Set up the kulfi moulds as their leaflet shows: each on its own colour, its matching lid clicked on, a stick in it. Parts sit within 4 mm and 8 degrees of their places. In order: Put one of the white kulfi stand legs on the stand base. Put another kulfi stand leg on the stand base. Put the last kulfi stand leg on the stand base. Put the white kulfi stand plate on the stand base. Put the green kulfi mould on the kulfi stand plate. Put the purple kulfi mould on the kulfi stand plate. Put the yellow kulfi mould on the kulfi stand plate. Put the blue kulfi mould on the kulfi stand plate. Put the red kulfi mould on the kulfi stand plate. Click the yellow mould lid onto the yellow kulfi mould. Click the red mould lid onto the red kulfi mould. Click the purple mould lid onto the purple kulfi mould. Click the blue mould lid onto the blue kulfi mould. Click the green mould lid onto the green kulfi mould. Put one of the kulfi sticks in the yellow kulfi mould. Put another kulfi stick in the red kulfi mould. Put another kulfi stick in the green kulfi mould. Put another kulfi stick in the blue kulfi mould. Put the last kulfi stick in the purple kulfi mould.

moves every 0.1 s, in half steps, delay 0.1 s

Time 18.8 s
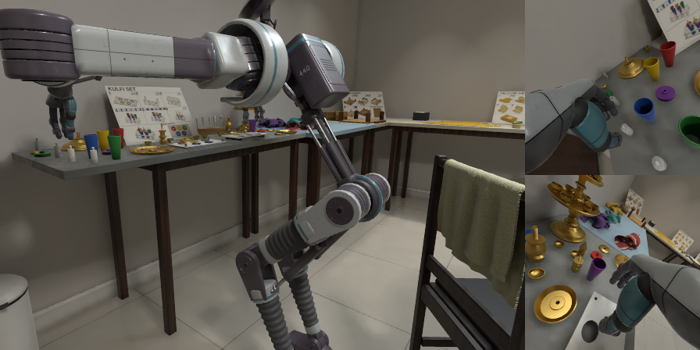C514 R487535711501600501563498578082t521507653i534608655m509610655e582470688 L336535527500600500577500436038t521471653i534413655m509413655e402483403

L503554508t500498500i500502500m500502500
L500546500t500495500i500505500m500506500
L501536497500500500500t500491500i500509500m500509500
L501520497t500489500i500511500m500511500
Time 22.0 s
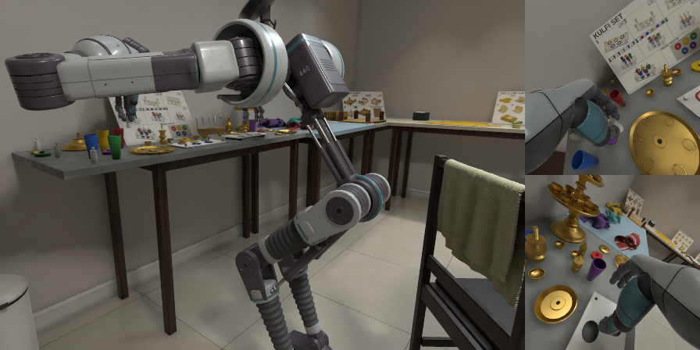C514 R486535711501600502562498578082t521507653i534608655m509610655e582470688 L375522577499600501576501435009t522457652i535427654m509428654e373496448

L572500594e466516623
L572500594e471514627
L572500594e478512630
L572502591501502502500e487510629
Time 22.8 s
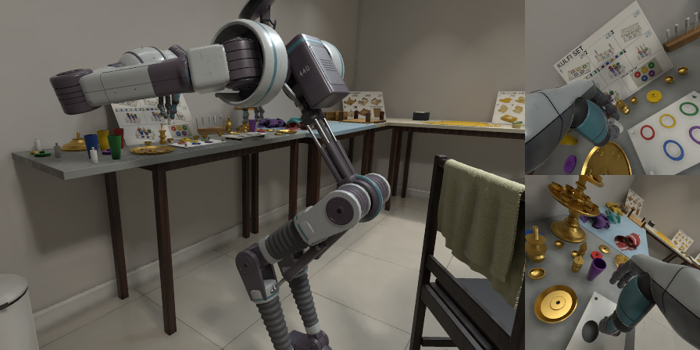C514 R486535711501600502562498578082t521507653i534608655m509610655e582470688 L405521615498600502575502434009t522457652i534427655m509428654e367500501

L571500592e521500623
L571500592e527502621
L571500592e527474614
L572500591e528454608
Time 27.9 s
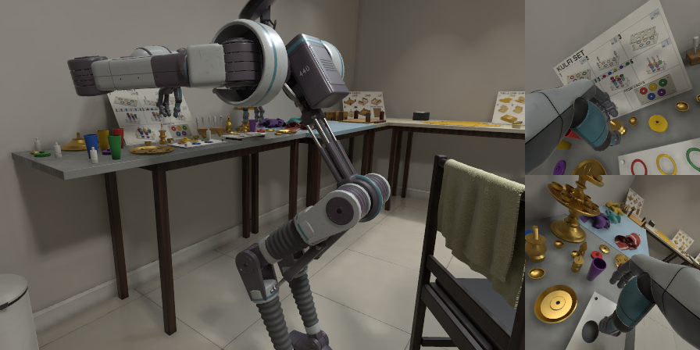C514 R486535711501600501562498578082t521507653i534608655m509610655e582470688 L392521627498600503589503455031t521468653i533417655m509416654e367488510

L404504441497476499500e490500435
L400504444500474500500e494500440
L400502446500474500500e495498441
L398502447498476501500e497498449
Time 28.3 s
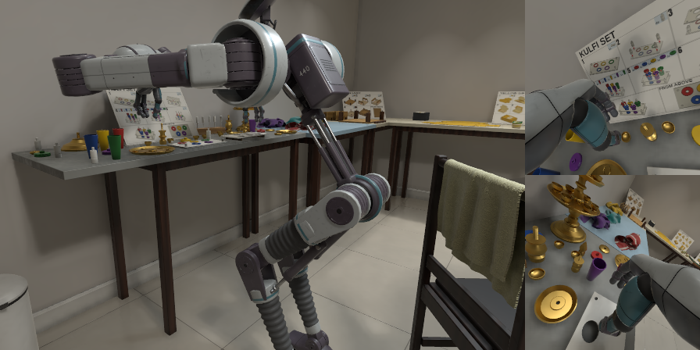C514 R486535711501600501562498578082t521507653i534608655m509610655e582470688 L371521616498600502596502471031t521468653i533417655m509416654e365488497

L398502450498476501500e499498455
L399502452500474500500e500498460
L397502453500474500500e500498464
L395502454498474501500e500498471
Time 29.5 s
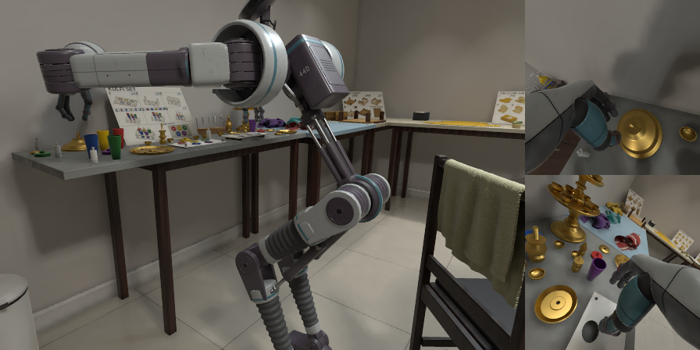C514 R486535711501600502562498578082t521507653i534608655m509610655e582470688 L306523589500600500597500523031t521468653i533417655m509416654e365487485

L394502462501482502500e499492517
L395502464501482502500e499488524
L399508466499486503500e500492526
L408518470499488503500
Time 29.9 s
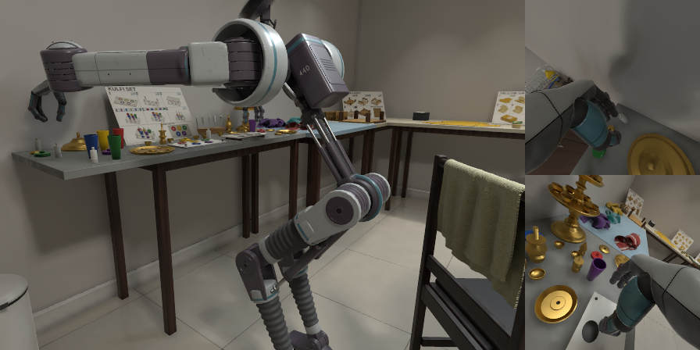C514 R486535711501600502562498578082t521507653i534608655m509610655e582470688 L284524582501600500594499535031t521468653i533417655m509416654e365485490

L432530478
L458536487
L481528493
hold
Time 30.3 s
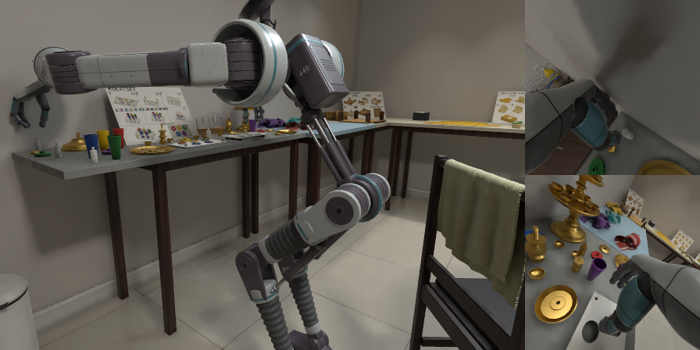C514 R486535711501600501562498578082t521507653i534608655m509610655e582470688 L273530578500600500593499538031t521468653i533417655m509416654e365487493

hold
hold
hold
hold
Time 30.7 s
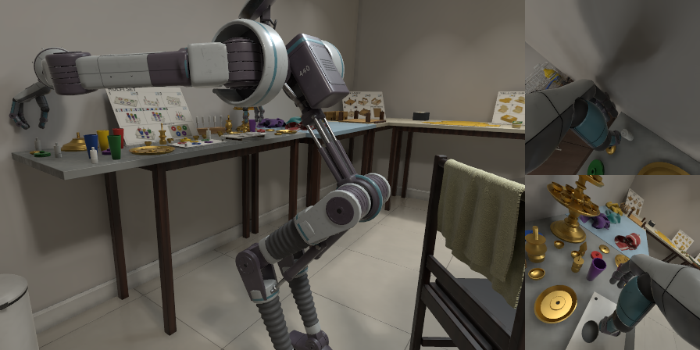C514 R486535711501600501562498578082t521507653i534608655m509610655e582470688 L274530578499600501593500538031t521468653i533417655m509416654e365488493

hold
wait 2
L504524507
L508548512
L507562510499500498500
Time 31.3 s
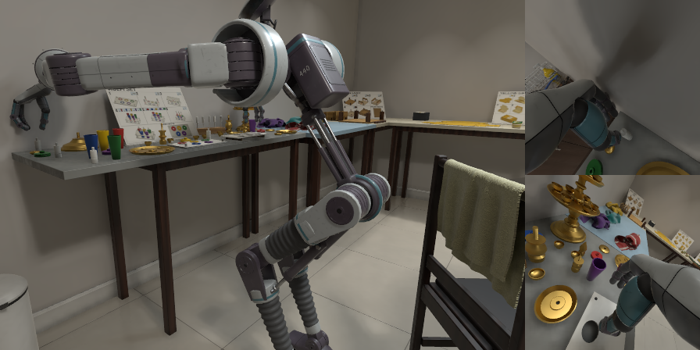C514 R487535711501600501562498578082t521507653i534608655m509610655e582470688 L274535579500600500593500538031t521468653i533417655m509416654e365490493

L503556505t500499500i500501500m500501500e501518504
L503550501t500495500i500505500m500504500
L502536499t500492500i500508500m500508500
L500520500t500489500i500511500m500510500
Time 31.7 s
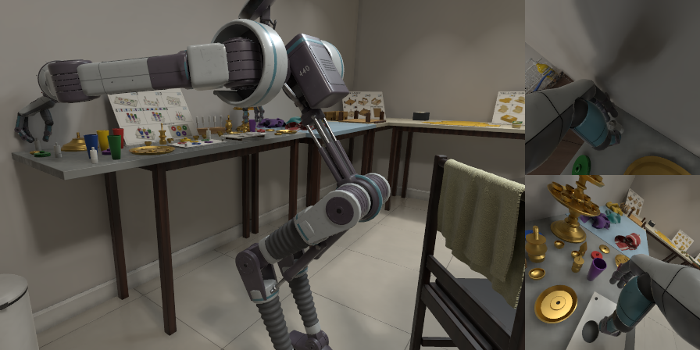C514 R486535711501600501562498578082t521507653i534608655m509610655e582470688 L275545580500600500593500538023t521464653i533421655m509420654e366494494

Lt500498500i500501500m500501500
Lt501489497i499505498m500505498
Lt502481493i499508497m500508496
Lt503477491i498511496m499511495
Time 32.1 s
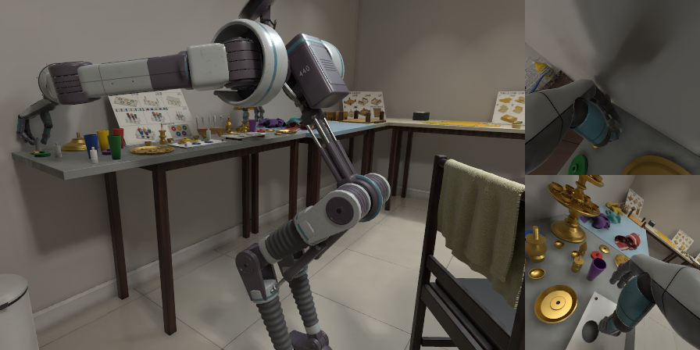C514 R486535711501600501562498578082t521507653i534608655m509610655e582470688 L275546580500600500593500538011t522457652i533426654m509424654e366494494

Lt502480493
Lt501485495i499508497m499509496
Lt501486496m500509497
hold
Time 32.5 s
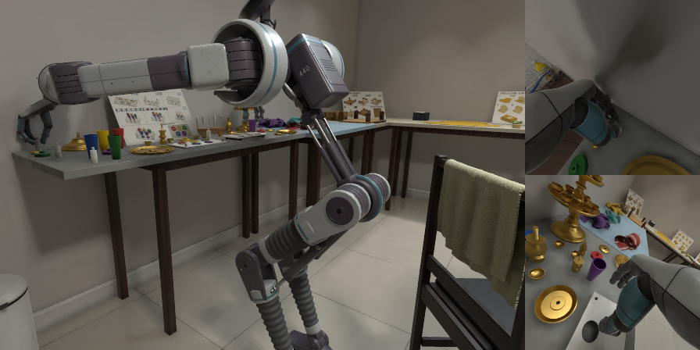C514 R486535711501600501562498578082t521507653i534608655m509610655e582470688 L275546580500600500593500538010t522456652i534427653m508424653e366494494

hold
L500470500
L503436501
L519408507t501484495m500510496e497460495
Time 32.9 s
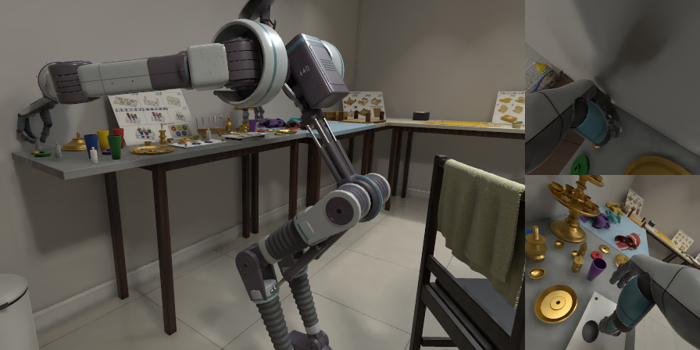C514 R486535711501600501562498578082t521507653i534608655m509610655e582470688 L275540580500600500593500538010t522456652i534427653m508424654e365492494

L541406511t501485495i498507498m500509496e496456491
L568422520500506500500t501484495m500510496
L590444527500510500500t501481493i498509497m499511495
L602470531499514498500t502478491i498511496m499513494
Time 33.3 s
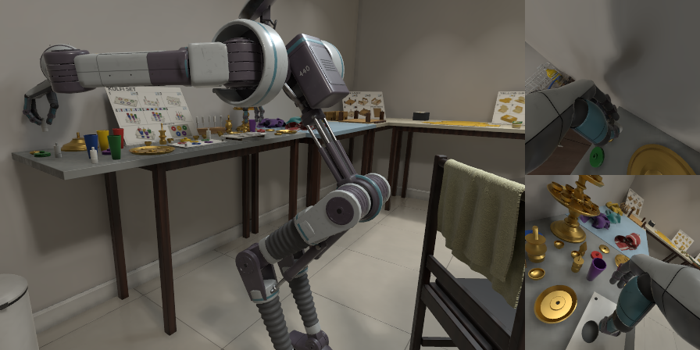C514 R486535711501600501562498578082t521507653i534608655m509610655e582470688 L288524583499600501594501535010t522456652i534427654m509424654e365486489

L609484534499518498500t502477491e501500473
L610496533499520498500t502477491i498512496m500514494e501500476
L613498533499520498500e501502480
L613502533499522498500e501508487
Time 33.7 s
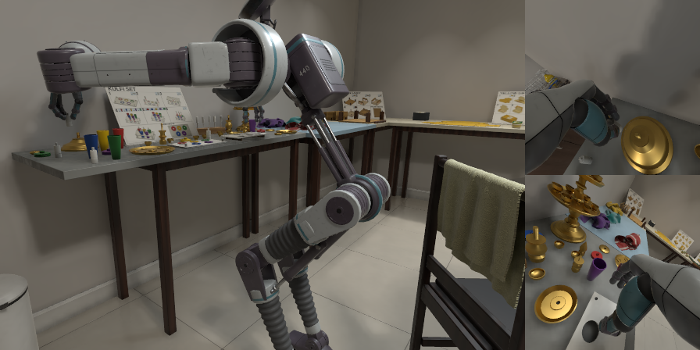C514 R486535711501600501562498578082t521507653i534608655m509610655e582470688 L310521590498600500598502522009t522455652i534428654m509424654e365486484

L613502533499524498500e501504490
L613504533501524497500e500502493
L613502533501524497500
L615502532499526498500
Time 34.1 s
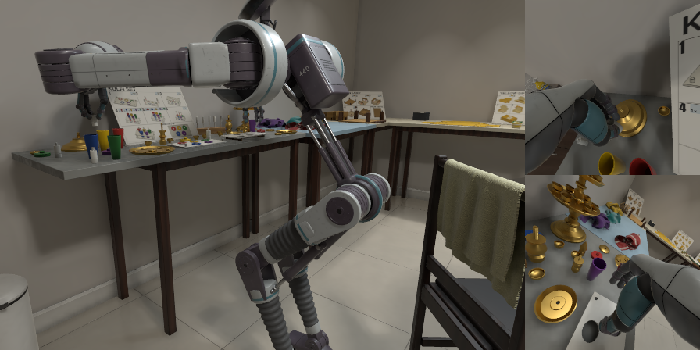C514 R486535711501600501562498578082t521507653i534608655m509610655e582470688 L333521596497600501600503505009t522455652i534428654m509424654e365487482

L615502532499526498500
L613502533499526498500e499502517
L613502533499524498500e499498524
L613500533499524498500e499500527
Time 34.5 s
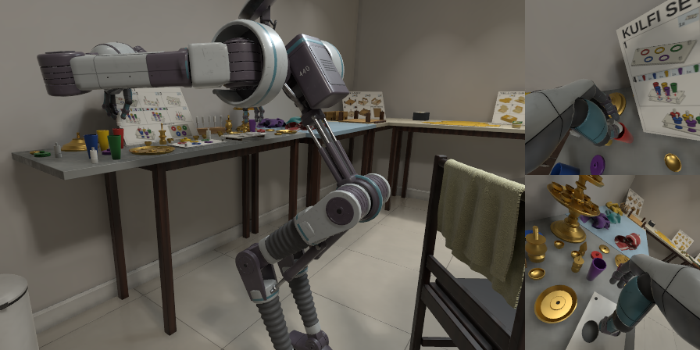C514 R486535711501600501562498578082t521507653i534608655m509610655e582470688 L356521602496600501599504487009t522455652i534428654m509424654e365488486

L613502533499524498500e500504536
L613502533499522498500e500504543
L613502533499520498500e501502552
L610506533500518500500e501484552
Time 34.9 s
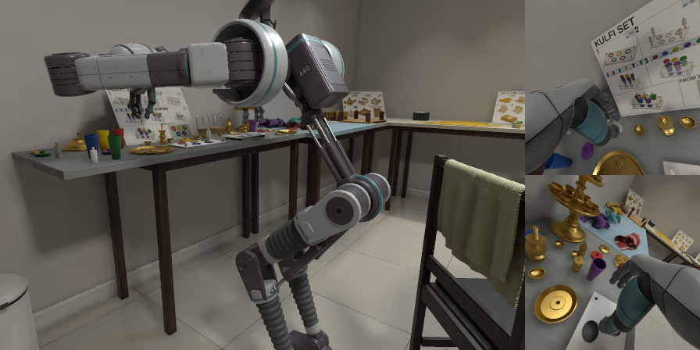C514 R486535711501600501562498578082t521507653i534608655m509610655e582470688 L380522609496600501596504472009t522455652i534428654m509424654e365488494

L604512530500516500500t501480492i497510496m499513494e501470549
L589528525499512498500t501482494i498509497m499512495e504486550
L571546520t501480492i498510496m499513494e503496541
L544558512501502497500t501481494i498510497e503494527
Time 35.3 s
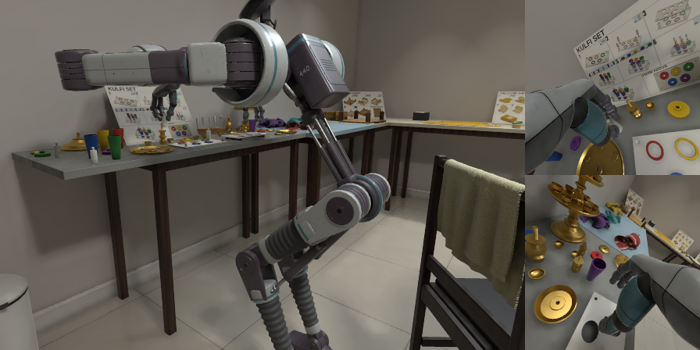C514 R487535711501600501562498578082t521507653i534608655m509610655e582470688 L398527614496600501593504464009t522456652i534428654m508424654e366485505

L521554506t501484494i498508497m500511495e500500507
L506536501t501481493i498509497m500513495
Lt501481494m500512495
L500500500t501483494i498508497m499511495
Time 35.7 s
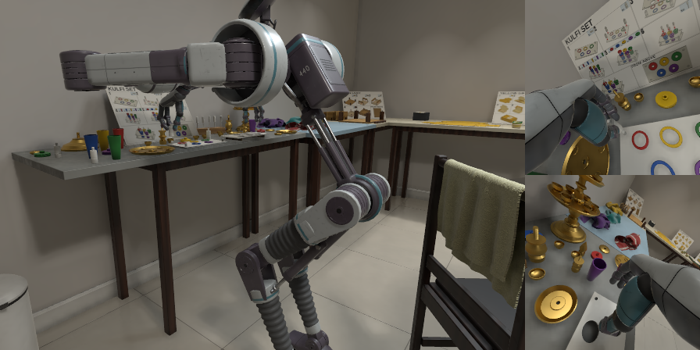C514 R486535711501600501562498578082t521507653i534608655m509610655e582470688 L401535615496600502593504464009t522456652i534428654m509425654e366485506

Lt500484495i498507498m499510496
hold
hold
L500514500501502502500
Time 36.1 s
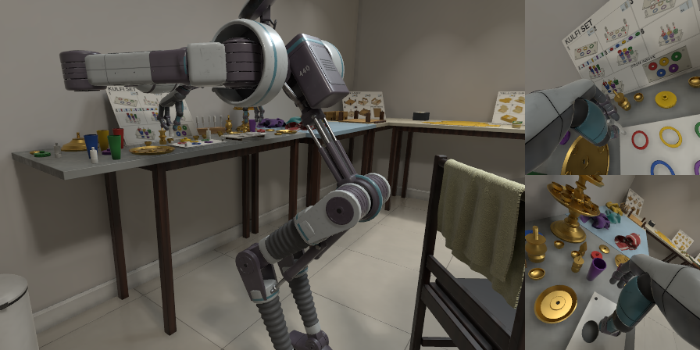C514 R486535711501600501562498578082t521507653i534608655m509610655e582470688 L401535615497600502593504464010t521456652i533428654m508424654e366485506

L500528500
L502532499t501483494i499508497m500511495
L500524500t501484494i499507497
L500518500
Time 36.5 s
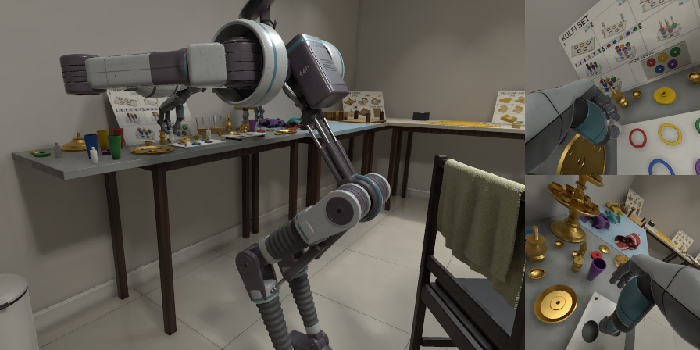C514 R486535711501600501562498578082t521507653i534608655m509610655e582470688 L401540615496600502593505463009t521456652i534429654m509424654e366489506

L500518500t501484495
L500518500e500504500
L500518500e500502500
L500510500
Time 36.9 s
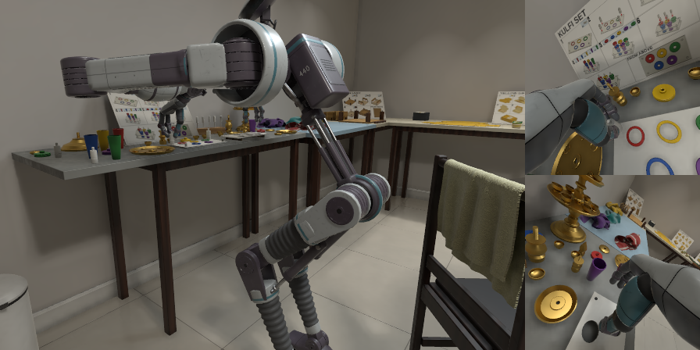C514 R486535711501600501562498578082t521507653i534608655m509610655e582470688 L401543615496600502593505463009t521457652i534429654m509425654e366490506

hold
Lt502481493i498507497m499512495
Lt502478492i498509497m499513494
Lt502482494i498507498m499510496
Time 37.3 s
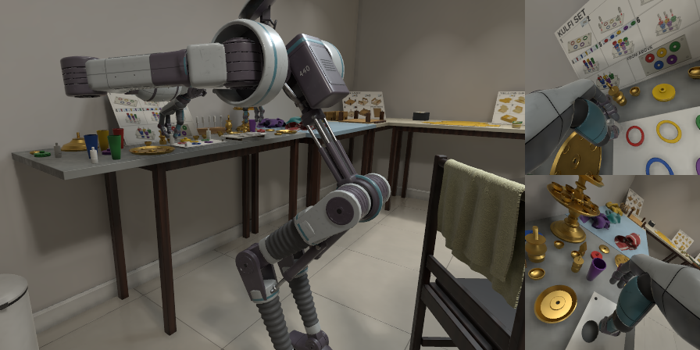C514 R486535711501600501562498578082t521507653i534608655m509610655e582470688 L401543615496600502593505463009t521456652i534429653m509425654e366490506

L500504500t500494499i500503500m500504499
L500502500t500501500i501500500m501500500
Lt500501500i500499500m501499500
Lt500501500
Lt500501500i499498500m500499500
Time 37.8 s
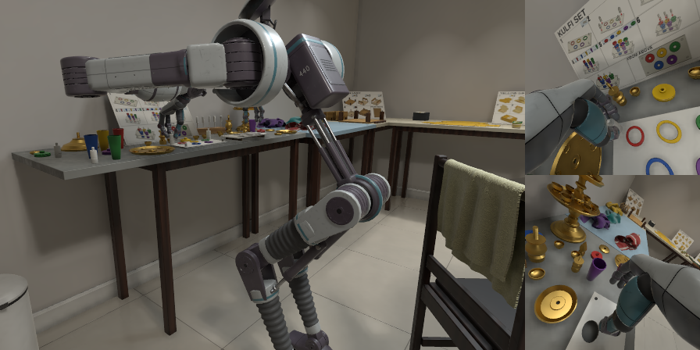C514 R486535711501600501562498578082t521507653i534608655m509610655e582470688 L401544615496600502593505463013t521459653i534427654m509423654e366490506

Lt500503500i500497500m500497500
Lt500506500i500492500m500494500
L500496500t500507500i500491500m500494500
L500474500t500505500i500494500m500497500
L497448499
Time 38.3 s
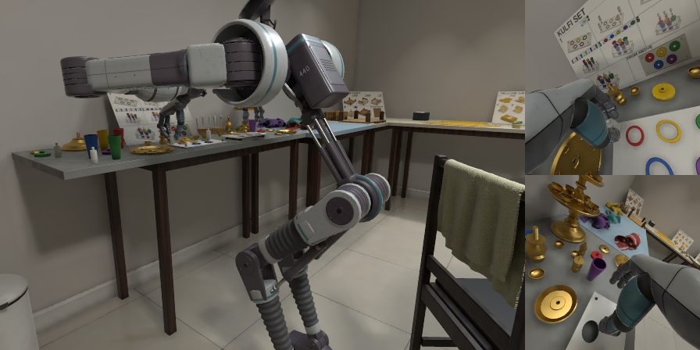C514 R486535711501600501562498578082t521507653i534608655m509610655e582470688 L401543615496600502593505463026t521465653i534419654m509417654e366489506

L487426492t501502500i500498500m500499500e497458488
L473418477m500499500e495452467
L448436458500502500500e493464428
L425464441500504500500e494480396
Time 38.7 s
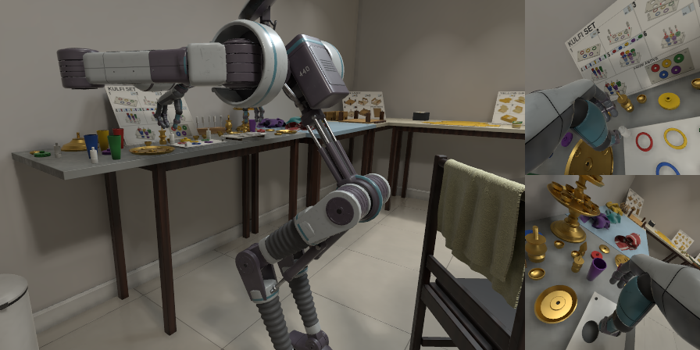C514 R487535711501600501562498578082t521507653i534608655m509610655e582470688 L398528612495600502593505463030t522467653i534417654m509416654e365481498

L413488430499506498500e498496381
L412500429499508498500e504504380
L413502430499510498500e511504382
L413502430499510498500e515506382
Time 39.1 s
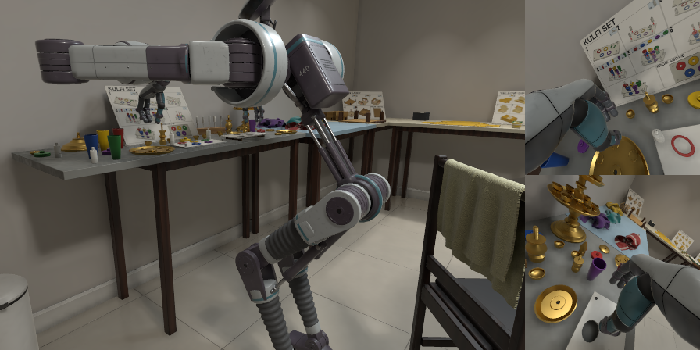C514 R486535711501600501562498578082t521507653i534608655m509610655e582470688 L380526598496600502591504458031t522467653i534416654m509416654e366481474

L413502430501510497500e522504387
L412504429502510499500e527502391
L412504429500510500500e529502402
L414506428499510498500e530504408
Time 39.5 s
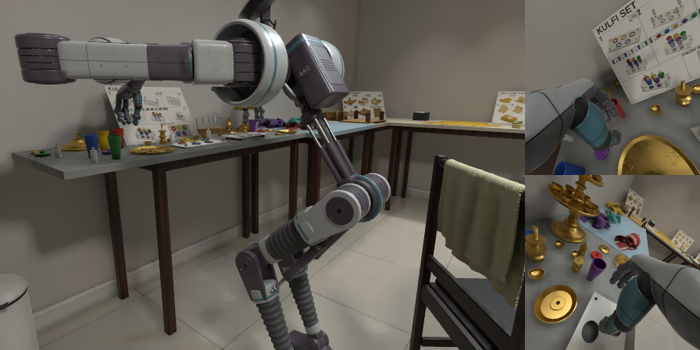C514 R486535711501600501562498578082t521507653i534608655m509610655e582470688 L362526584497600501587503451031t522467653i534416654m509416654e371482452

L415504429499510498500e531502420
L413504430500510500500e531502424
L413502430502510499500e530502437
L413504430501508497500e530502437
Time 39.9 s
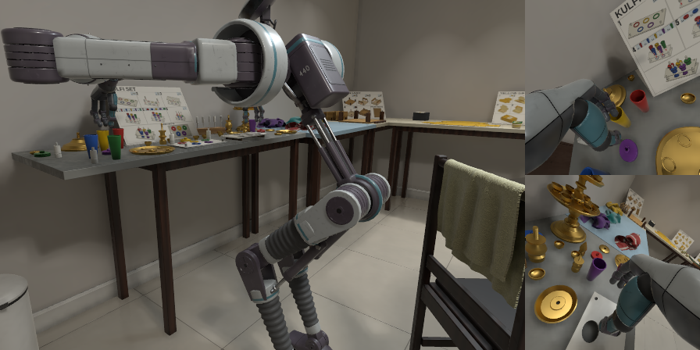C514 R486535711501600501562498578082t521507653i534608655m509610655e582470688 L344527569498600500583502444031t522467653i534416654m509416654e377482437

L413502430500508500500e529500445
L415504429500508500500e525500457
L417506433500506500500e522502461
L422506436500506500500e517500472
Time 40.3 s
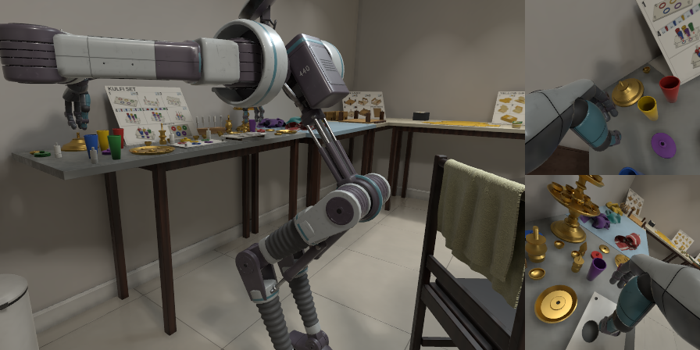C514 R486535711501600501562498578082t521507653i534608655m509610655e582470688 L326528555500600500580500439031t522467653i534416654m509416654e382482427

L437510448
L454512463
L475510480
hold
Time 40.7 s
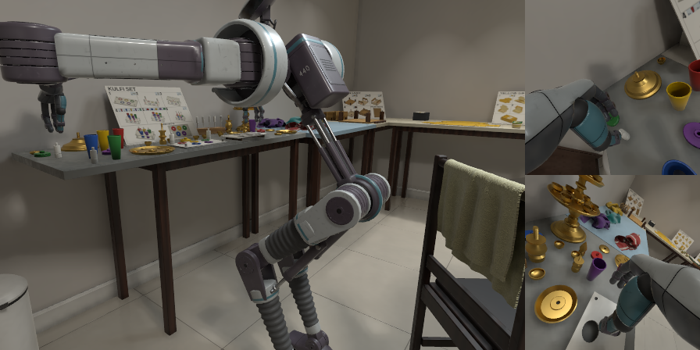C514 R486535711501600501562498578082t521507653i534608655m509610655e582470688 L314530546500600500578500438031t522467653i534416654m509416654e384483424

hold
hold
hold
L503524501
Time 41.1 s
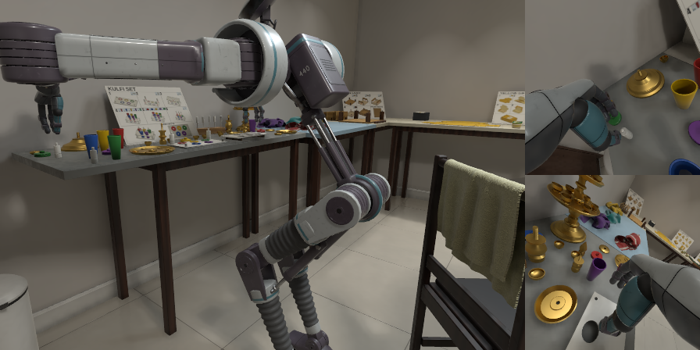C514 R486535711501600501562498578082t521507653i534608655m509610655e582470688 L314530545500600500578501438031t522467653i534416654m509416654e384483424

L503546501
L503560501
L500556500m500502500
L500548500t500496500i500503500m500505500
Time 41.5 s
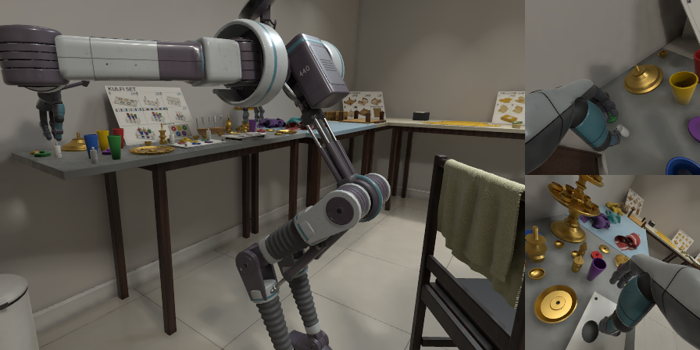C514 R486535711501600501562498578082t521507653i534608655m509610655e582470688 L314539546500600500578500438031t522467653i534416654m509416654e384485424

L502536499t500493500i500507500m500508500
L502520499t500490501i500510501m500510500
Lt500492501i500509501m500505500
Lt500498500i500504500m500505500
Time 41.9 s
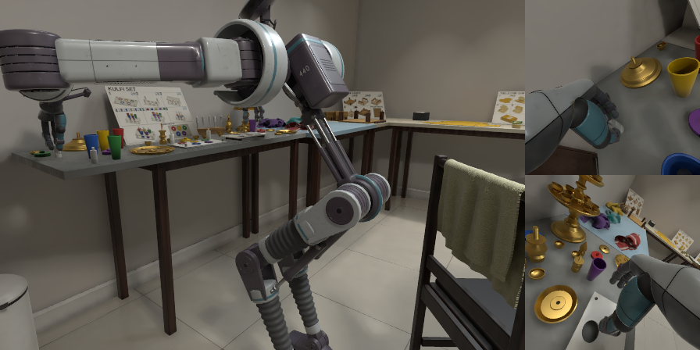C514 R486535711501600501562498578082t521507653i534608655m509610655e582470688 L314546546500600500578500438015t522460653i534424655m509425655e384487424

Lt500499499m500501499
Lt501490497i499505498m499506498
Lt502479493i498509497m499508496
Lt503472489i497514495m499512494
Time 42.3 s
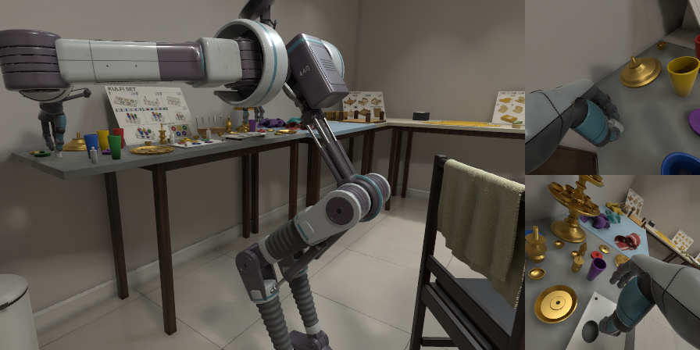C514 R486535711501600501562498578082t521507653i534608655m509610655e582470688 L314546546500600500578501438012t522459653i534426655m509427654e384487424

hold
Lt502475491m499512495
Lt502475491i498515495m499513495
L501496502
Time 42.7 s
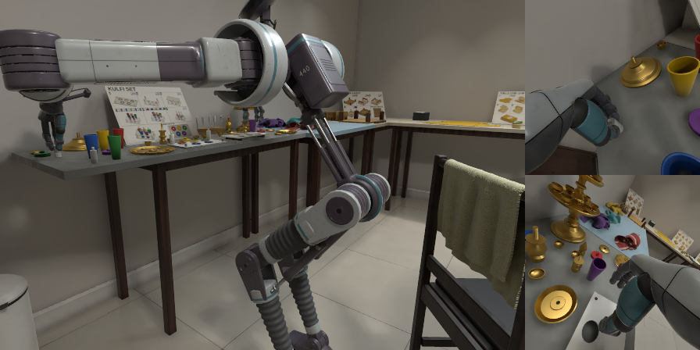C514 R486535711501600501562498578082t521507653i534608655m509610655e582470688 L314546546500600500578501438009t522456652i534426655m508427654e384487424

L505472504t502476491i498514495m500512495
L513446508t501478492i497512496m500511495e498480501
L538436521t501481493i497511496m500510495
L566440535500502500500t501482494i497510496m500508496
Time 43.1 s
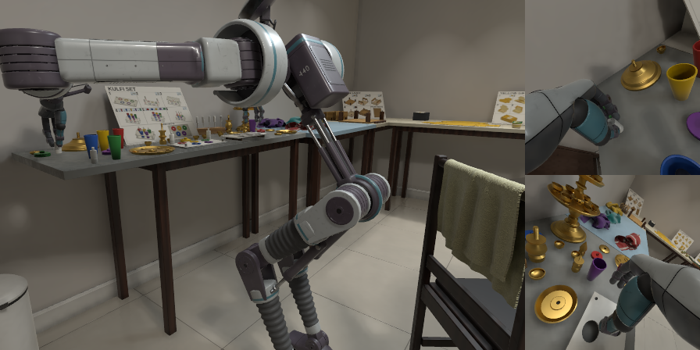C514 R486535711501600501562498578082t521507653i534608655m509610655e582470688 L316539547499600500578501438008t522456652i535427655m509428654e384484424

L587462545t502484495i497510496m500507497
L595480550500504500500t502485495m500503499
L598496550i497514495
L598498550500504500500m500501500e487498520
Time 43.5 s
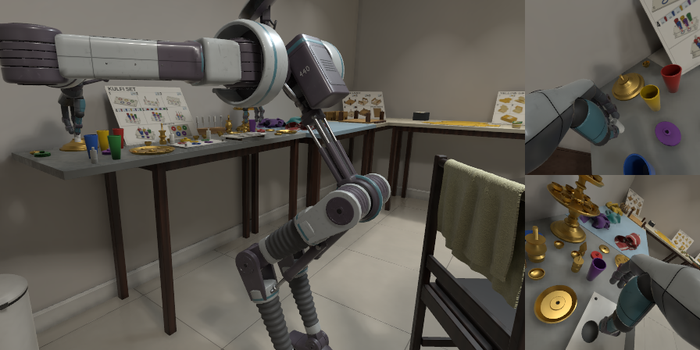C514 R486535711501600501562498578082t521507653i534608655m509610655e582470688 L334532556499600501577501436007t520455652i534424655m509432652e383484426

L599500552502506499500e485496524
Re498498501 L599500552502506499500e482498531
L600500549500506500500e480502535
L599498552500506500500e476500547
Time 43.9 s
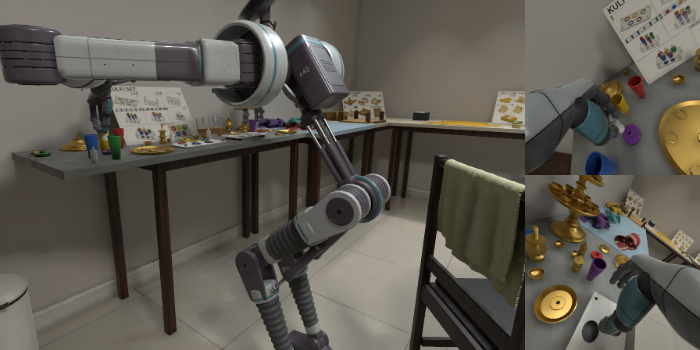C514 R486535711501600501562498578082t521507653i534608655m509610655e582470688 L355531566498600502575502434007t520455652i535424655m508431653e380483432

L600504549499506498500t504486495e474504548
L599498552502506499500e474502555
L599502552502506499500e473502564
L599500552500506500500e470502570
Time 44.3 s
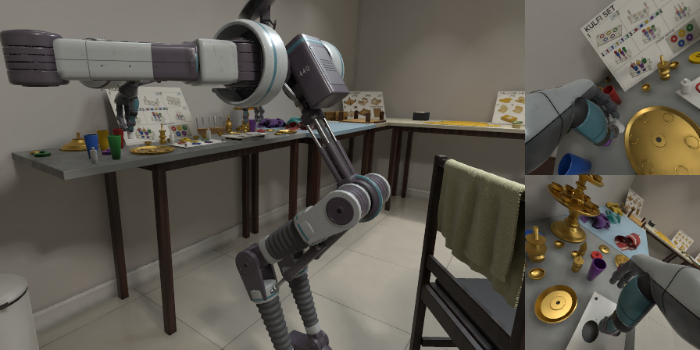C514 R486535711501600501562498578082t521507653i534608655m509610655e582470688 L375531576498600502572503431007t520456652i535424655m508432653e374484443

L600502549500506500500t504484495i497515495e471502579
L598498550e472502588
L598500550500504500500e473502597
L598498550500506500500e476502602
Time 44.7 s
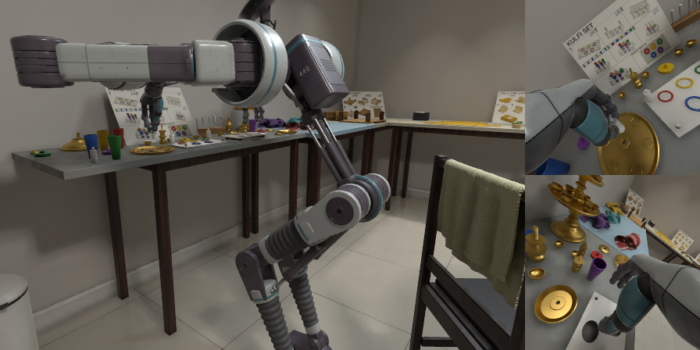C514 R486535711501600502562498578082t521507653i534608655m509610655e582470688 L396531586498600503570504429007t521455652i535424655m508431653e368484461

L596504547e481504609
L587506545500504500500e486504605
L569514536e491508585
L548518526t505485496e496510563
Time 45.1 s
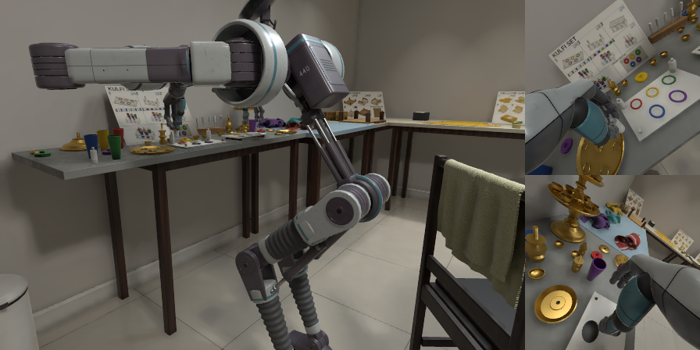C514 R486535711501600501562498578082t521507653i534608655m509610655e582470688 L415533596497600503568504427007t521455652i535424655m508431653e365485482

L525514512
hold
Lt504486495i496514495m501500500
Lt504488496i496513496
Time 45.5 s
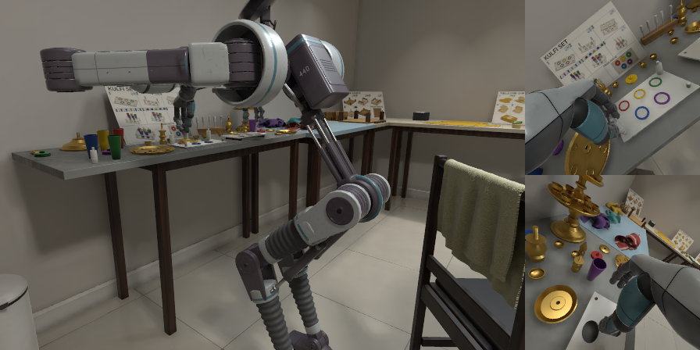C514 R486535711501600501562498578082t521507653i534608655m509610655e582470688 L419535598497600503568504427007t521455653i535424655m509431653e365486486

L500504500t504489497m500498501
L500516500t504490497i497513496
L500528500t503489497
L500528500
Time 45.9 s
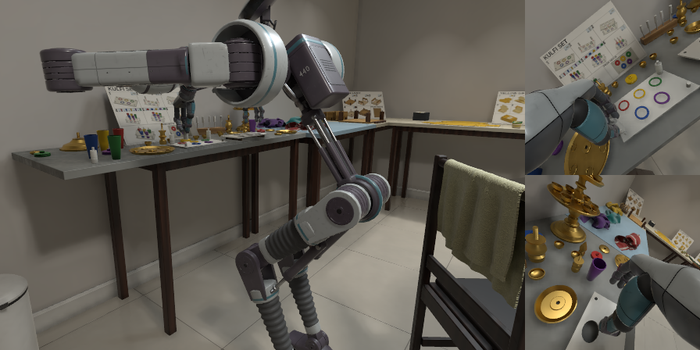C514 R486535711501600501562498578082t521507653i534608655m509610655e582470688 L419537598498600503568504427008t522456653i534423656m508431653e365488486

L500522500
L502518499
L502518499
L500520500
